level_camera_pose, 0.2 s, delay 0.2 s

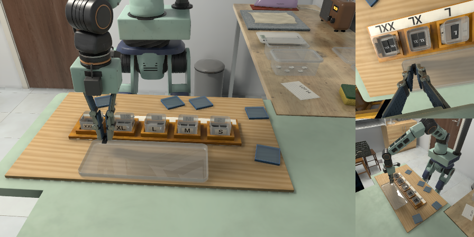R -180 424 572, -4 100 0, 100 4 -1, 11. Base. Camera 492, 0 56 83, 100 0 0
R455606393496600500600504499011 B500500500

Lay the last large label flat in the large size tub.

R472599402477597502597523496010
